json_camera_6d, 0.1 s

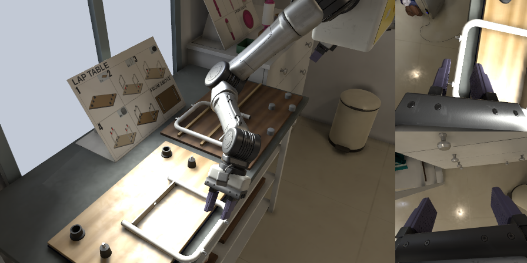R 564 -367 1622, -38 61 70, 46 -53 71, 94. L 50 195 846, -33 94 6, -84 -32 43, 36. Base. Camera 760, 1 -80 -60
{"right": {"position": [0.564, -0.367, 1.622], "rotation": [-0.800, -0.595, 0.078, 0.462, -0.526, 0.714], "gripper": 0.094}, "left": {"position": [0.050, 0.195, 0.846], "rotation": [-0.429, -0.088, -0.899, -0.842, -0.322, 0.433], "gripper": 0.036}, "base": [0.000, 0.000, 0.000]}

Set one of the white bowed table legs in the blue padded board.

{"right": {"position": [0.564, -0.367, 1.622], "rotation": [-0.800, -0.595, 0.078, 0.462, -0.527, 0.713], "gripper": 0.094}, "left": {"position": [0.045, 0.211, 0.850], "rotation": [-0.432, -0.085, -0.898, -0.840, -0.326, 0.435], "gripper": 0.033}, "base": [0.000, 0.000, 0.000]}
